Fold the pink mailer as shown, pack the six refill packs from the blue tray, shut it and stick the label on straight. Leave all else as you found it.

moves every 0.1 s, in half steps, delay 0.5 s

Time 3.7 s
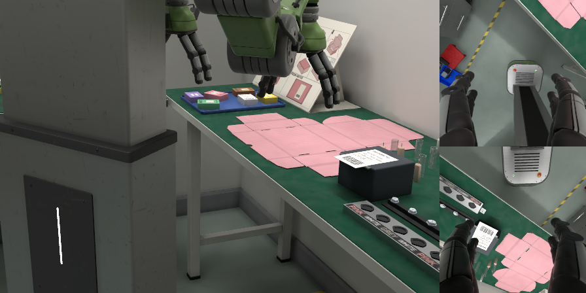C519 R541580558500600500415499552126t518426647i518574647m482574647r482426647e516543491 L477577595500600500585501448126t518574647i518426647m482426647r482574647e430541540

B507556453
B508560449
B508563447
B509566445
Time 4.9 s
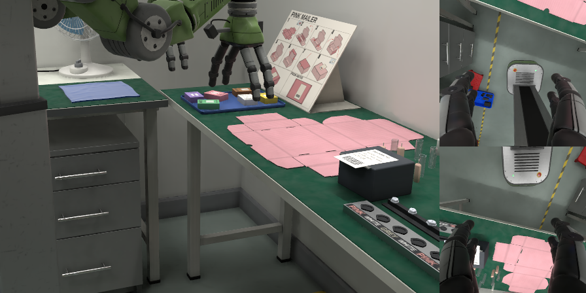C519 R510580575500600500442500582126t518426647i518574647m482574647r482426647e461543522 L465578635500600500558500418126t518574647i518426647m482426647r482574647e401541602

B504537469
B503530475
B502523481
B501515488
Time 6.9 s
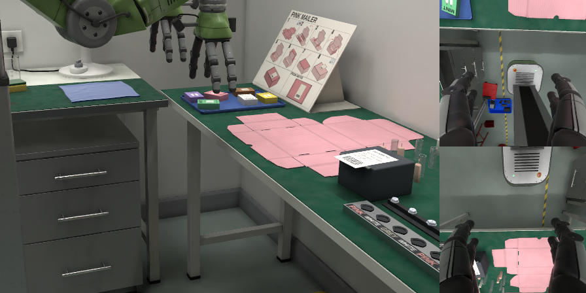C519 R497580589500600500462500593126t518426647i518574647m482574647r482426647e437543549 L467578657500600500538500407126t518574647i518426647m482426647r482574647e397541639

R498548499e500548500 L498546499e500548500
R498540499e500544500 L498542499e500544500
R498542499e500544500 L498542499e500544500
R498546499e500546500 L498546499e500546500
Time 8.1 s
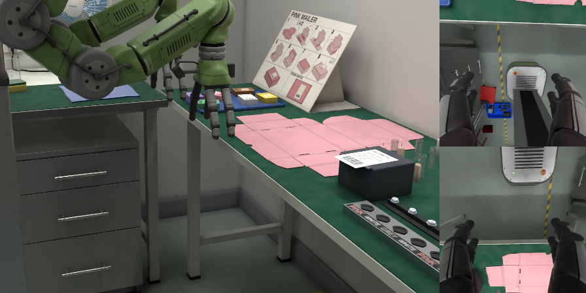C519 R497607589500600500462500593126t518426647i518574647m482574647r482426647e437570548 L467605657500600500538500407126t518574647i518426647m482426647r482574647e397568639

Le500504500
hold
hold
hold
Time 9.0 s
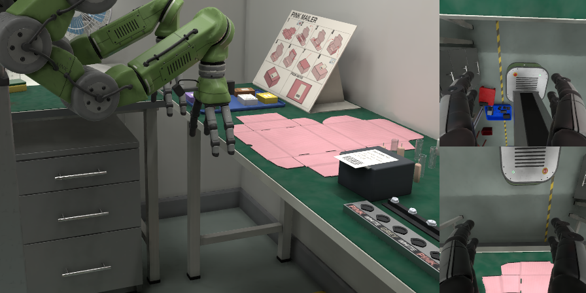C519 R497615589500600500462500593126t518426647i518574647m482574647r482426647e437578549 L467613657500600500538500407126t518574647i518426647m482426647r482574647e397576639

L500504532516498500500
L501506539521498500500e500504500
L502506549525498500500e500502500
L503502557530496500500e502506501
L504498562535496499500e502508501
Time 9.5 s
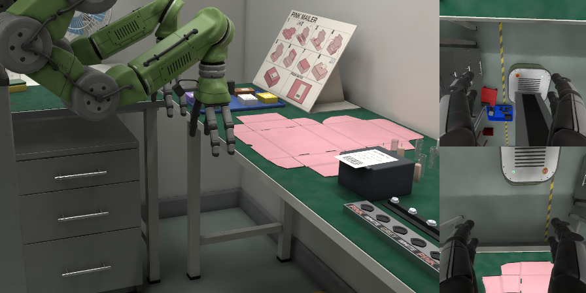C519 R497615589500600500462500593126t518426647i518574647m482574647r482426647e437578549 L467613660500600505538505408126t518574647i518426647m482426647r482574647e397577639

L508492568539498496500e500508500
L512488573541498496500e500512500
L515480575545500493500
L521470578551502491500e500516500
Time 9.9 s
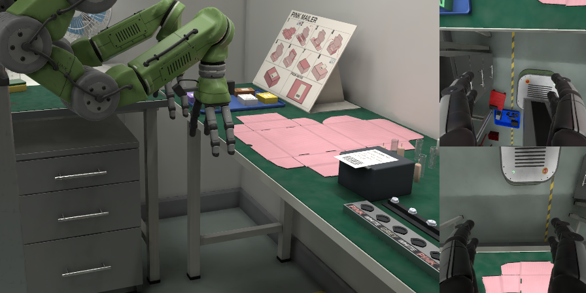C519 R497615589500600500462500593126t518426647i518574647m482574647r482426647e437578549 L468615671499597522540521411126t518574647i518426647m482426647r482574647e398578640

R497500501 L526462576551502490500
L533454573553506486500
L541442566557510484500e500512500
Re500498500 L551432556558514482500e500510500
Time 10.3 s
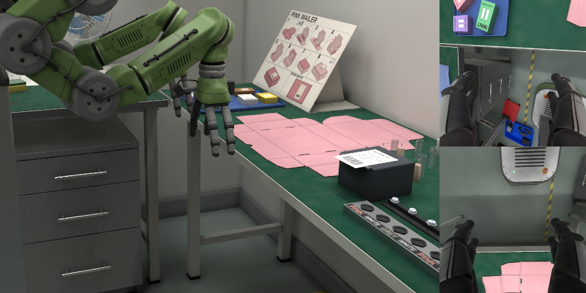C519 R497615589500600500462500593126t518426647i518574647m482574647r482426647e437579549 L471612687501587549543544421126t518574647i518426647m482426647r482574647e398581640

L558426544558518482500
L566422530557524479500
L576416512556530478500e500514500
L584416494555534480500
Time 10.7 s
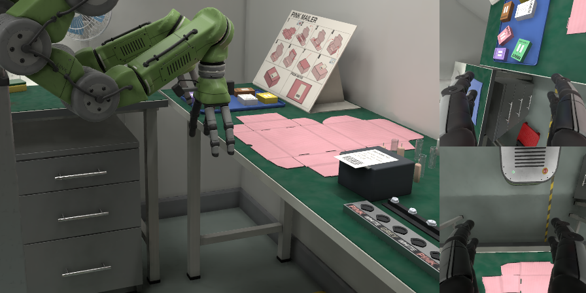C519 R497615589500600500462500593126t518426647i518574647m482574647r482426647e437579549 L478602704510562578545567441126t518574647i518426647m482426647r482574647e399584640

L589416476554540482500
L595420461551546483500
L595424448550548484500
L597430437547550490500
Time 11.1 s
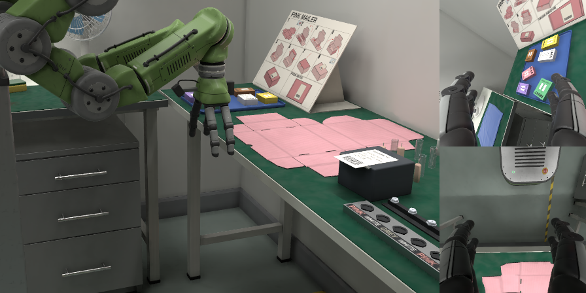C519 R497615589500600500462500593126t518426647i518574647m482574647r482426647e437578549 L493584711530524592548579463126t518574647i518426647m482426647r482574647e401587640

L597440433546552496500
L594450433544552499500
L592460434543550505500
L587472438540548511500
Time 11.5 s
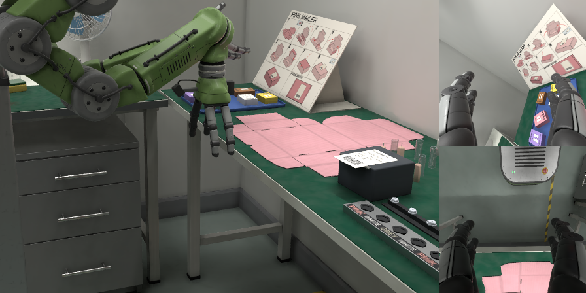C519 R497615589500600500462500593126t518426647i518574647m482574647r482426647e437578549 L514566704557486581550584479126t518574647i518426647m482426647r482574647e404591641

L581488445539546517500
L574504450539542524500
L569520454538540530500
L564536455538538535500
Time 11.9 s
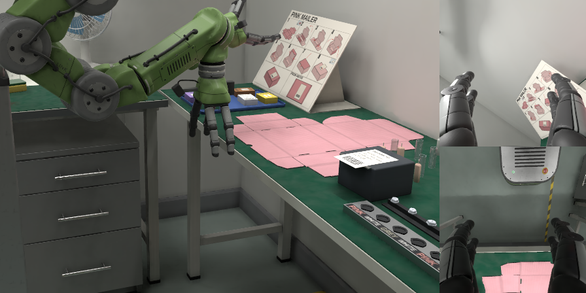C519 R497615589500600500462500593126t518426647i518574647m482574647r482426647e437578549 L535555689580465548545589489126t518574647i518426647m482426647r482574647e411593642

L556550460539534540500
L548562463541532546500
L538572469542530548500
L530578475543526549500
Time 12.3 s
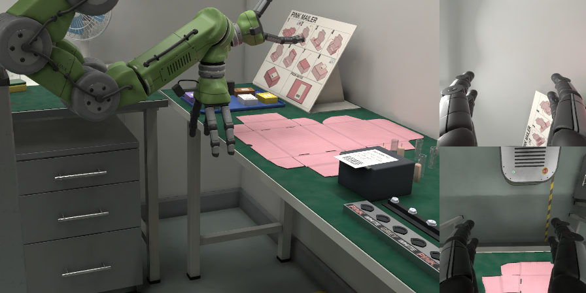C519 R497615589500600500462500593126t518426647i518574647m482574647r482426647e437578549 L552556676595471512529596504126t518574647i518426647m482426647r482574647e421591647

L519580483545524550500
L509578489544522552500
L498574499542520551500
L489566508542518548500
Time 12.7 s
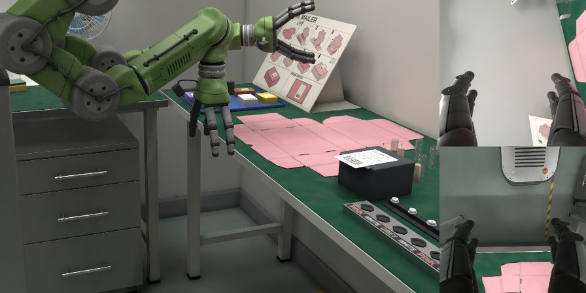C519 R497615589500600500462500593126t518426647i518574647m482574647r482426647e437578548 L563570667599501485503596529126t518574647i518426647m482426647r482574647e430584651

L481558517541516546500
L476548526539514545500
L471538532537510544500
L468528537534508542500
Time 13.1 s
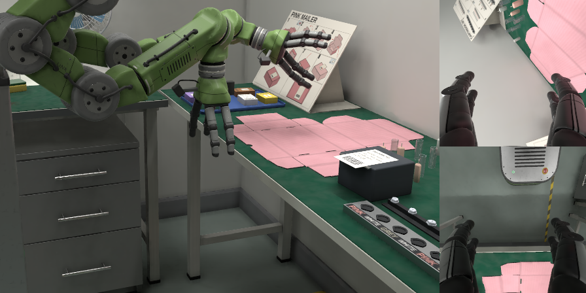C519 R497615589500600500462500593126t518426647i518574647m482574647r482426647e437578548 L566588665588542477479578559126t518574647i518426647m482426647r482574647e439576654

L467518539531508538500
L465510538531506535500
L465504538528504532500
L468498537524504527500
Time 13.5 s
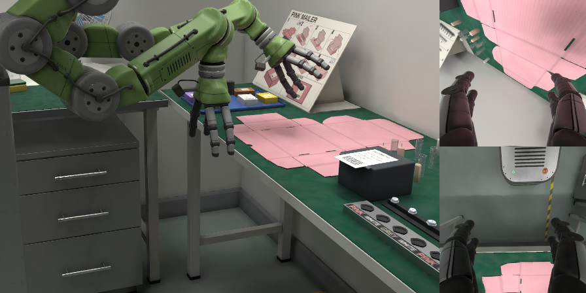C519 R497615589500600500462500593126t518426647i518574647m482574647r482426647e437578548 L561600670567573486465548581126t518574647i518426647m482426647r482574647e446569656

L471494532520502525500
L475492529520502522500
L477492524515502518500
L480492519512500516500
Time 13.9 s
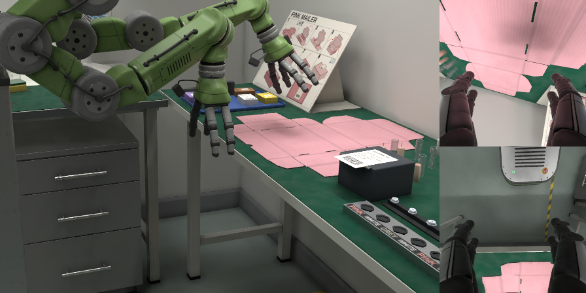C519 R497615589500600500462500593126t518426647i518574647m482574647r482426647e437578548 L553604680546589501461519590126t518574647i518426647m482426647r482574647e452562656

L485492515509500512500
L491492509507500508500
L493496505
hold
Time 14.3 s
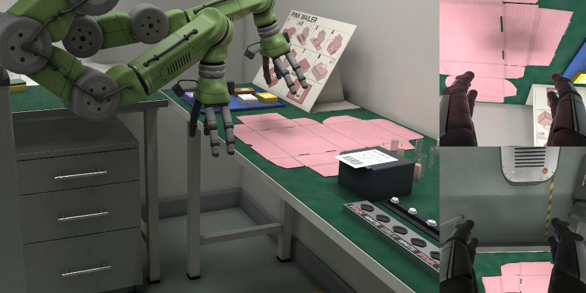C519 R497615589500600500462500593126t518426647i518574647m482574647r482426647e437578548 L547603687532594513461500592126t518574647i518426647m482426647r482574647e455558657

hold
hold
hold
hold
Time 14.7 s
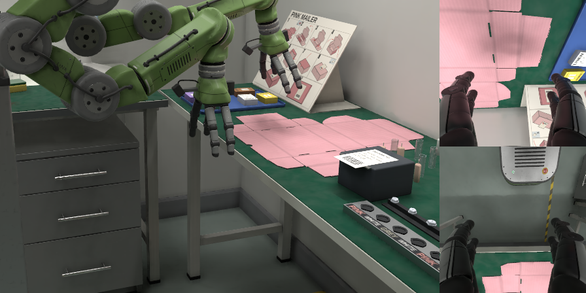C519 R497615589500600500462500593126t518426647i518574647m482574647r482426647e437578548 L545602689526595518461493592126t518574647i518426647m482426647r482574647e456556657

Le511558504
Le511558504
Le511558504
Le511558504
Le511558504
Le511558504
Le511558504
Le511558504
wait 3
R499500497
R506500494497498496500
R513502489494496494500
R520506481489496491500
R529508473484494487500 L498498499
R536506468482492483500
R545504464477490480500
R554502457471486477500
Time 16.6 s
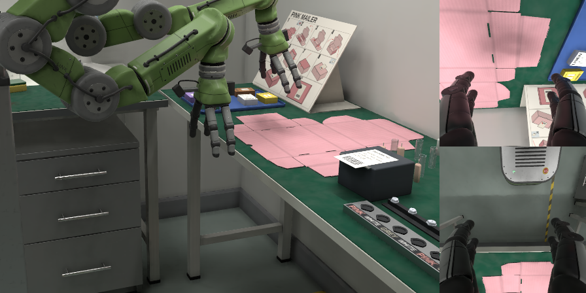C519 R498615588501600499461502592126t518426647i518574647m482574647r482426647e437579549 L545602689526595518461493592126t518574647i518426647m482426647r482574647e456556657

R559498451469484474500
R566490447465482472500
R572480449459480470500
R578470450453478469500
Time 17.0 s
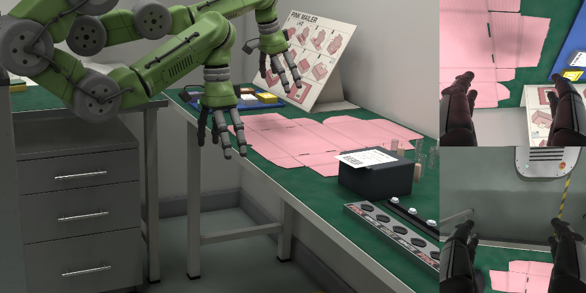C519 R506617582511599487458516589126t518426647i518574647m482574647r482426647e438580549 L545601689526595518461493592126t518574647i518426647m482426647r482574647e456556657

R581458453450474467500
R584446460443472466500
R583432471439470466500
R582420484433468468500
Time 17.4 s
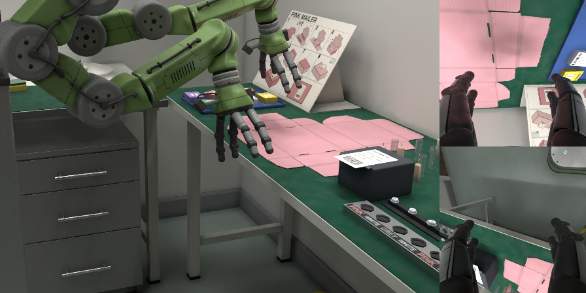C519 R520616571531589467453545576126t518426647i518574647m482574647r482426647e440583550 L545601689526595518461493592126t518574647i518426647m482426647r482574647e456556657

R579410503429466467500
R574404523426464468500
R568400547421462470500
R559400572415460471500
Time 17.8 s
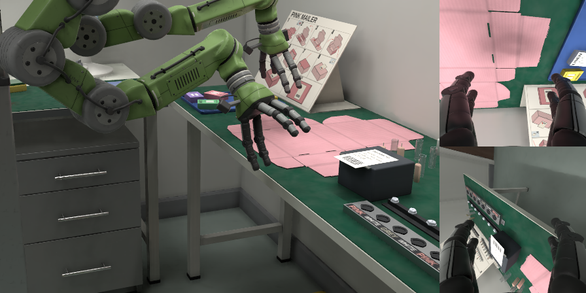C519 R539606561556562445455578543126t518426647i518574647m482574647r482426647e442586552 L545601689526595518461493592126t518574647i518426647m482426647r482574647e456556657

R548408598412460474500
R538424624408460476500
R528444646404460479500
R517466663401458481500
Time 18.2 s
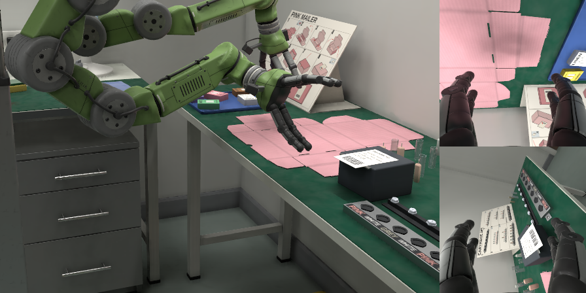C519 R556585562579517441470594487126t518426647i518574647m482574647r482426647e445589555 L545601689526595518461493592126t518574647i518426647m482426647r482574647e456556657

R507494673399458485500
R497528679396460486500
R489562677393460486500
R483594667391462490500
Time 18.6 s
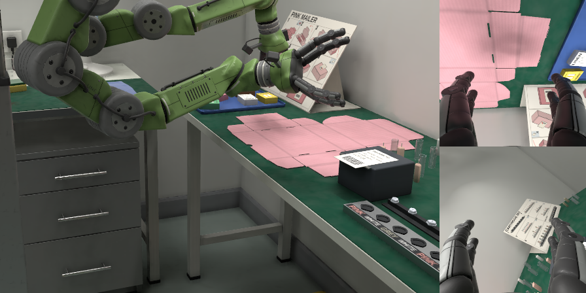C519 R567566585591473470496568427126t518426647i518574647m482574647r482426647e449591558 L545601689526595518461493592126t518574647i518426647m482426647r482574647e456556656

R479622649392464493500
R477640624391466494500
R483632591395470494500
R497592563405472490500e535514524
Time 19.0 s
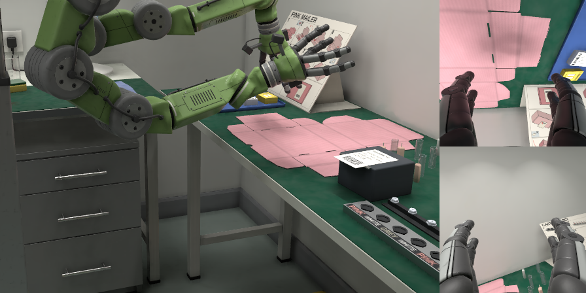C519 R569567624589460522524499403126t518426647i518574647m482574647r482426647e453592562 L545601689526595518461493592126t518574647i518426647m482426647r482574647e456556656

R506550542416470487500e543484526
R516530520420470488500
R516524504423470487500 L497498498
R516520493425468486500
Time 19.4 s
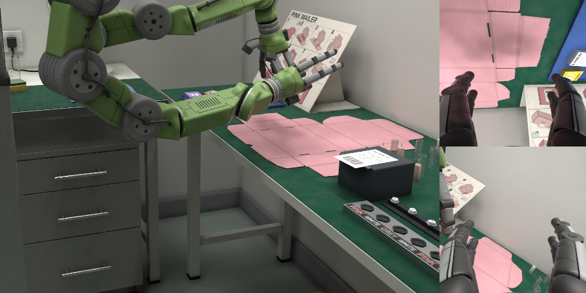C519 R566594654577491563542432440126t518426647i518574647m482574647r482426647e458598566 L545602689526595518461493592126t518574647i518426647m482426647r482574647e456556656

R513518480430468486500
R512512470432468487500
R511508460435466489500
R510504453437466490500e543468517
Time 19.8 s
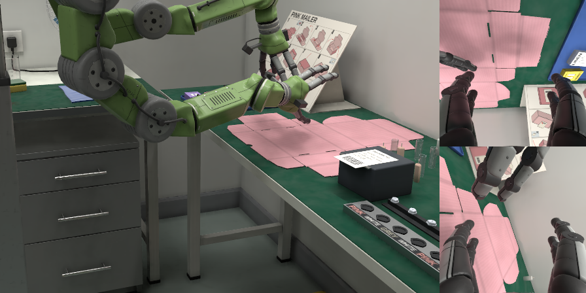C519 R568607662564527572540408499126t518426647i518574647m482574647r482426647e467594571 L545602689526595518461493592126t518574647i518426647m482426647r482574647e456556656

R509498448440468492500e541470516
R509492443444470494500e540468515
R508488440447470496500e536466513
R507486438451470498500e535468511
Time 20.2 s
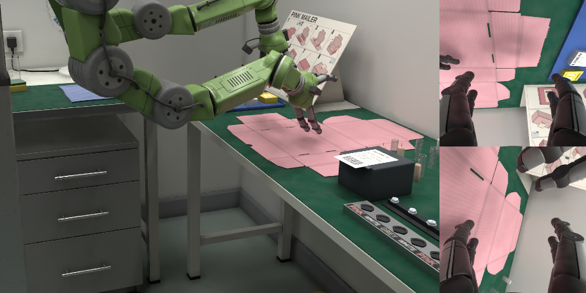C519 R570612657552557564524419553126t518426647i518574647m482574647r482426647e475587574 L545601689526595518461493592126t518574647i518426647m482426647r482574647e456556656

R507482438455472498500
R506480439457474499500
R505478441461476501500
R505476446465480501500
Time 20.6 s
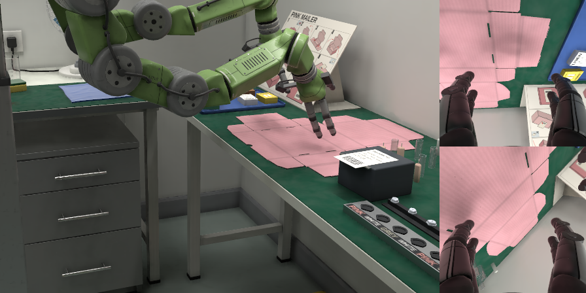C519 R572612645543577546503447585126t518426647i518574647m482574647r482426647e482581576 L545601689526595518461493592126t518574647i518426647m482426647r482574647e456556656

R502478451470482501500
R501478457474484502500
R501480462478486502500
R502482467481488501500
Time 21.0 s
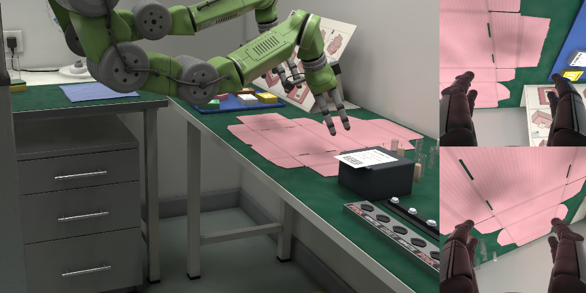C519 R574609632536589528483477596126t518426647i518574647m482574647r482426647e487575577 L545601689526595518461493592126t518574647i518426647m482426647r482574647e456556656

R500486475486492501500
R501490482490494501500
R500492488493496501500
hold
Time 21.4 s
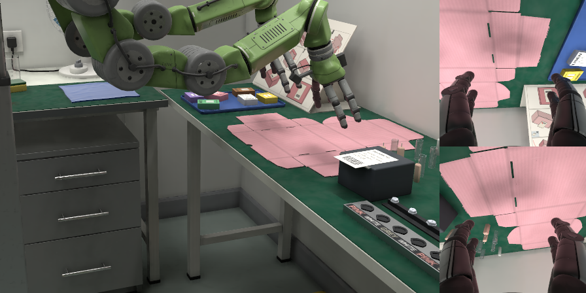C519 R575604621533594513470497595126t518426647i518574647m482574647r482426647e490571578 L545601689526595518461493592126t518574647i518426647m482426647r482574647e456556656

hold
hold
hold
hold
